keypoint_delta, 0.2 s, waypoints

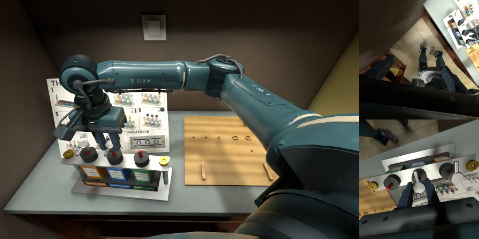R -189 356 297, 0 100 0, -100 0 8, 26. L -381 7 17, 0 100 0, 82 0 58, 110. Base. Head -35 41. Camera 549, 0 66 75, 100 0 0

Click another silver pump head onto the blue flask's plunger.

R500501500491500501509500499 L500500500 B500500500 E501500
